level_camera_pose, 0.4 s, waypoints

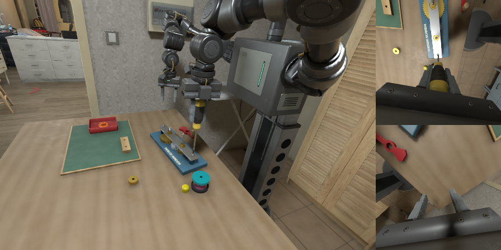R -74 352 940, 0 100 0, -100 0 7, 54. L 52 256 537, 0 100 0, 97 0 25, 29. Base. Camera 462, 4 47 88, 100 -8 0
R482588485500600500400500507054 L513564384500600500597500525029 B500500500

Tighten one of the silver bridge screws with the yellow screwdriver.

R482588485500600501400500507054 L513566384500600500584499554000
